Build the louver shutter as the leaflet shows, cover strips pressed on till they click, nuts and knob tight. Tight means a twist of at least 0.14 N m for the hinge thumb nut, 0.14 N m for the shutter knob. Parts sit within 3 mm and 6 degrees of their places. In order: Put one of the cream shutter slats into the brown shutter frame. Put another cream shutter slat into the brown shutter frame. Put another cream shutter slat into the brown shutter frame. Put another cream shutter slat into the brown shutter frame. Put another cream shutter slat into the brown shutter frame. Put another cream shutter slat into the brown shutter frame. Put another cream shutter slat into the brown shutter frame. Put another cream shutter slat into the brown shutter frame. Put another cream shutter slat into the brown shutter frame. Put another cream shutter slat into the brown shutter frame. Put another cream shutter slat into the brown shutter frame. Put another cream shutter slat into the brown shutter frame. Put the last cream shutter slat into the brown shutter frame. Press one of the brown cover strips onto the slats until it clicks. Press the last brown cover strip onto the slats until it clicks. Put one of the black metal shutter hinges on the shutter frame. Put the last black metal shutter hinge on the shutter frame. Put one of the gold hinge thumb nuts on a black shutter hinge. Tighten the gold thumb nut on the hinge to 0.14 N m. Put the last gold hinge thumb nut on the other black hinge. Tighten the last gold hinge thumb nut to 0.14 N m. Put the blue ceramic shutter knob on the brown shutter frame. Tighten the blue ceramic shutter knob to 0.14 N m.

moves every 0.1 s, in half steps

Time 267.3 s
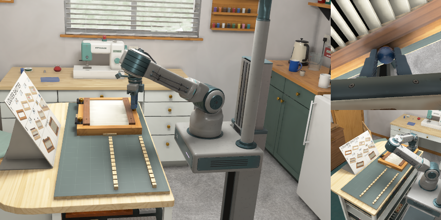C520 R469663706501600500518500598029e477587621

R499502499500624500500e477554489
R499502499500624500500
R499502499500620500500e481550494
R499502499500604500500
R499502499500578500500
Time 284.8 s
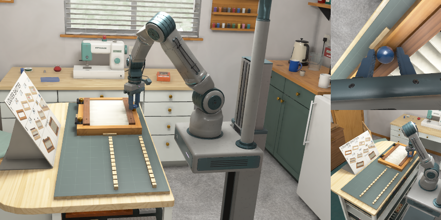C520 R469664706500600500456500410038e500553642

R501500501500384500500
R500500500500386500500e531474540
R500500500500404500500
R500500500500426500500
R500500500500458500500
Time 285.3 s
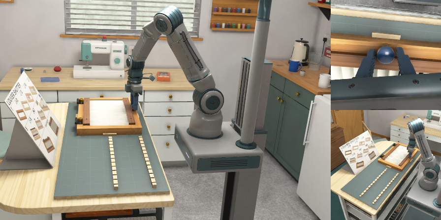C520 R469664707500600500543500409038e507548652

hold
hold
hold
R500500500500526500488
R500498500500556500500e485510478
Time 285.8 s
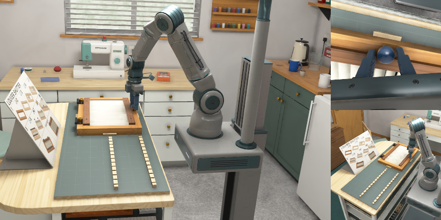C520 R469664707500600500543500410029e507547652

R500500500500586500500
R500500500500604500500
R500500500500616500500e467528456
R500500500500618500500
R500500500500618500500e460536452
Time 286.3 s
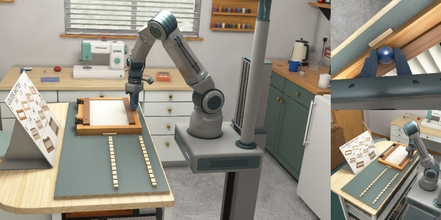C520 R469664707500600500456500410029e500553643

R500500500500618500500
R500500500501618499500
R499500499500616500500e464548456
R499500499500616500500
R499500499500618500500
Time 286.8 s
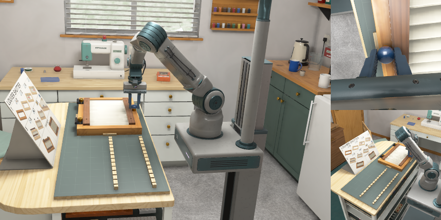C520 R469664707500600500402500482029e490564632

R499500499500618500500e465552464
R499500499500618500500
R499500499500618500500e466556471
R499500499500618500500
R499500499500618500500e471554478
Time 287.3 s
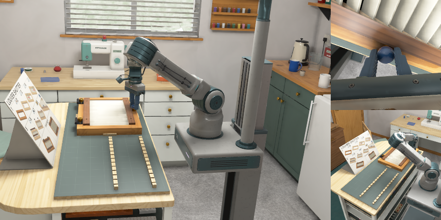C520 R470664706500600500444500583029e482578624

R499500499500618500500
R499500499500618500500e475552485
R499500499500618500500
R499500499500618500500e478550488
R499500499500618500500
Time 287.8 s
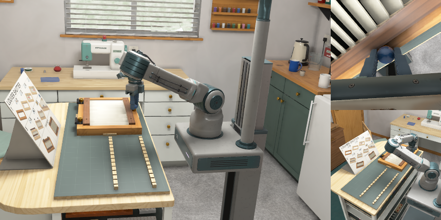C520 R470664706501600499544500590029e475591620

R499500499500618500500e483548492
R499500499500614500500
R499500499500596500500
R499500499500574500500e490528496
R499500499500542500500
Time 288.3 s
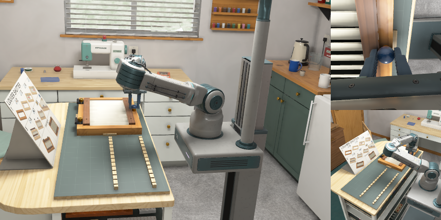C520 R470664706500600500598500522029e472600619

hold
hold
hold
R500500500500500500500
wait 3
R500500500500500500500
hold
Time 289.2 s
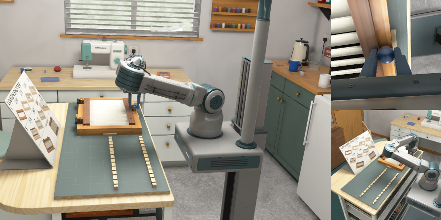C520 R470664706500600500599500514029e472602619

hold
hold
R499500499499472499510
R499500499499442499509e506478503
R500500500500414500500
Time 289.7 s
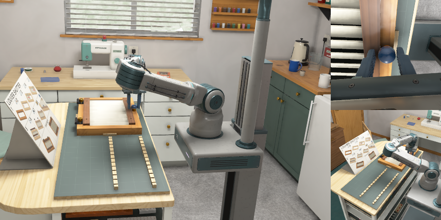C520 R469664706501600500592499539038e472600619

R501500501500396500500e513462504
R503500500500384500500
R501500501500382500500e517456508
R500500500500382500500
R500500500500384500500e519456512
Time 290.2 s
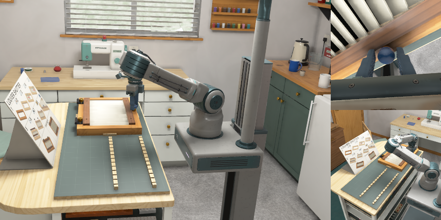C520 R469664706500600500515500599038e476589621

R500498500500384500500
R501498501500382500500e523452516
R500500500500382500500
R500500500500382500500e526450522
R500500500500384500500
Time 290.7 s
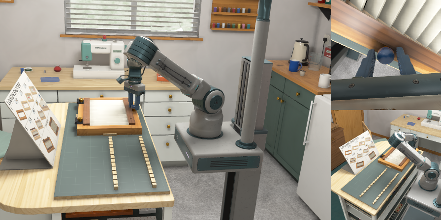C520 R469664706500600500422500563038e483576625

R501500501500384500500e528450526
R500500500500382500500
R500500500500382500500
R500498500500382500500e534454534
R500498500500384500500
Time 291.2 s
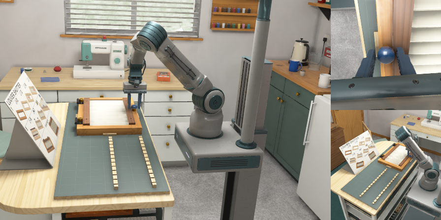C520 R469664706500600500407500464038e491563633

R499500499500384500500
R500500500500382500500e535460541
R501500501500382500500
R500500500500384500500
R500500500500384500500e533470541
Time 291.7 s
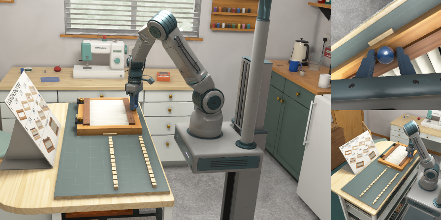C520 R469664706500600500483500401038e501552644

R500498500500386500500
R500500500500404500500
R500500500500428500500
R500500500500460500500
R501500499500484500500
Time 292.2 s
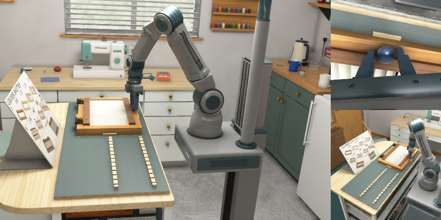C520 R469664707500600500546500411038e506548652

hold
hold
R499500501500528500486e490506485
R499498501501556499500
R499500499501586499500
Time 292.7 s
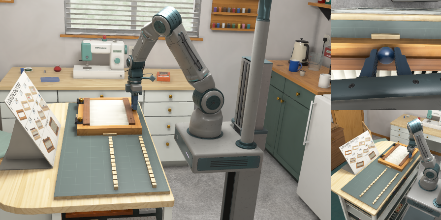C520 R469664707501600500523500403029e505549649

R499500499500606500500e472524460
R499500499501618501500
R497500500501620501500
R497500500500620500500e460538455
R499500501500620500500
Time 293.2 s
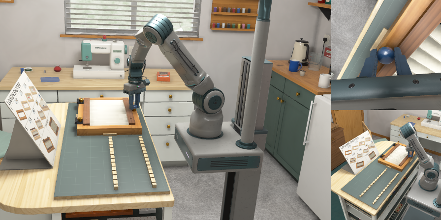C520 R469664706500600500435500424029e497556639

R499500501500620500500e460546455
R499500501501620501500
R499500501501620499500e462552456
R499500501500620500500
R499500501500618500500e465554464
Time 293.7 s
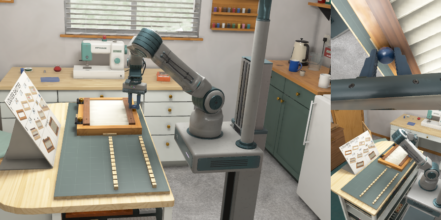C520 R469664706500600499404500530029e487568629

R500500500500618500500
R500500500501620499500e469556471
R500500500501620499500
R500500500501620499500e472556477
R500498500500620500500
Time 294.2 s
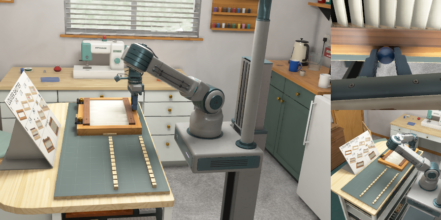C520 R469664706501600500469500595029e479582623

R500498500500620500500e477552484
R500498500500620500500
R501500499500622500500e480550487
R501500499500620500500
R501500499500602500500e486542492
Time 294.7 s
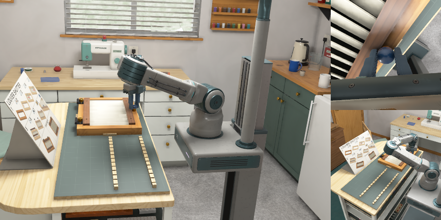C520 R469664706500600500573500568030e474594620

R500502497500578500500
R500502497500554500500
R500502497500534500500
R499502499500518500500
hold
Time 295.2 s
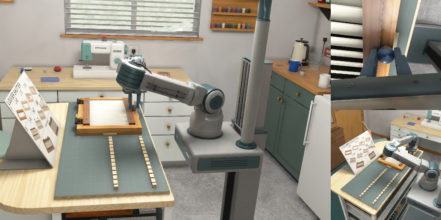C520 R469664706501600500592499539029e472599619

hold
R500500500500500500500
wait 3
R500500500500500500517
hold
hold
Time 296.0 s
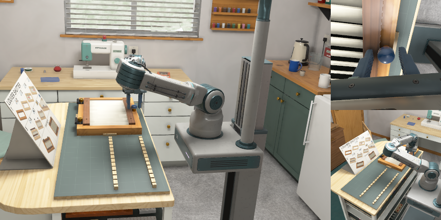C520 R469664706501600500592499539046e472599619

R500500500
R500498500
R499482499
R499462499
R501434499
R501414499e516462504
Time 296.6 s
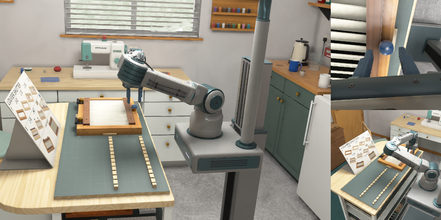C520 R469657706501600500592499538046e474595619

R500404500e517460505
R500406500e516464507
R500422500
R500444500
R500470500
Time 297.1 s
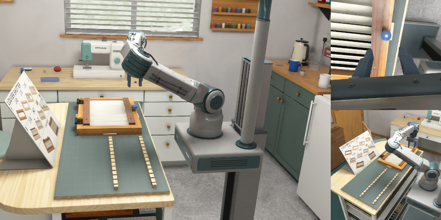C520 R469635706501600501592499538046e478587619

hold
hold
hold
hold
R500500500
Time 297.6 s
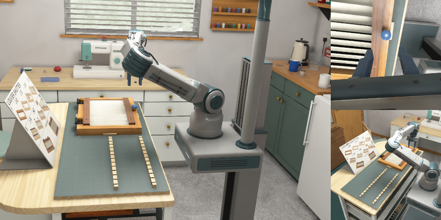C520 R470634706501600500592499538046e478586619

hold
hold
hold
hold
hold
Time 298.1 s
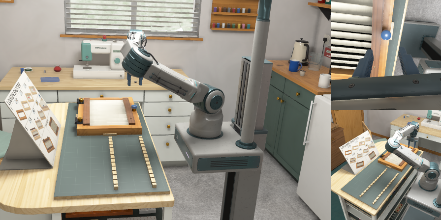C520 R470634706501600500592499538046e478586619

done
